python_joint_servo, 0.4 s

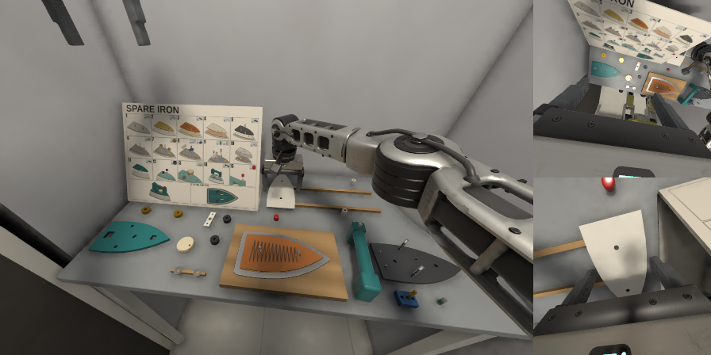R joints 89 -6 -104 35 -79 81 -139, 574 -2 23, 0 0 -100, 1 100 0, 97. L joints 143 28 -126 49 129 -115 14, 471 300 417, 0 0 -100, 0 -100 0, 110. Torso joints 327. Base. Camera 126 8 413, 79 7 -61, 9 -100 0
right.servo_j([1.554, -0.103, -1.815, 0.613, -1.378, 1.419, -2.426])
right.gripper.move(0.097)
left.servo_j([2.502, 0.491, -2.203, 0.853, 2.246, -2.015, 0.252])
left.gripper.move(0.110)
torso.move(0.327)
base.move(0.000, 0.000, 0.000)

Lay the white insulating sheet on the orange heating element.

right.servo_j([1.552, -0.104, -1.816, 0.611, -1.378, 1.417, -2.418])
right.gripper.move(0.080)
